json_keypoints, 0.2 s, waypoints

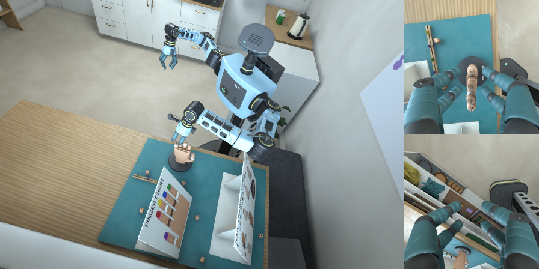R 283 -442 227, 17 13 -98, -98 15 -15, 31, tips 19 -24 131, 19 24 131, -19 23 131, -19 -24 131. L 499 97 225, 16 -18 -97, -79 -61 -2, 32, tips 19 24 131, 19 -24 131, -19 -24 131, -19 24 131. Base. Camera 831 595 1051, -43 -44 -79, -83 54 15
{"right": {"points": [262.2, -457.2, 344.4, 308.0, -445.8, 231.2, 258.0, -438.2, 223.3], "thumb": [18.6, -23.8, 130.7], "index": [18.6, 23.6, 130.9], "middle": [-18.6, 23.5, 130.8], "ring": [-18.6, -23.5, 131.0]}, "left": {"points": [479.5, 118.3, 341.9, 478.2, 81.0, 225.0, 519.1, 112.5, 225.9], "thumb": [18.6, 24.3, 130.8], "index": [18.6, -23.6, 130.8], "middle": [-18.6, -23.9, 130.9], "ring": [-18.6, 24.1, 130.7]}, "base": [0.0, 0.0, 0.000]}

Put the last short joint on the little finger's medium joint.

{"right": {"points": [262.1, -457.2, 344.4, 308.2, -446.0, 231.2, 257.8, -438.2, 223.2], "thumb": [18.6, -24.5, 130.7], "index": [18.6, 23.8, 130.9], "middle": [-18.6, 23.8, 130.9], "ring": [-18.6, -23.6, 130.9]}, "left": {"points": [478.8, 118.5, 366.5, 477.4, 81.3, 249.5, 518.3, 112.8, 250.4], "thumb": [18.6, 24.5, 130.9], "index": [18.6, -24.0, 130.9], "middle": [-18.6, -24.8, 131.0], "ring": [-18.6, 24.2, 130.6]}}
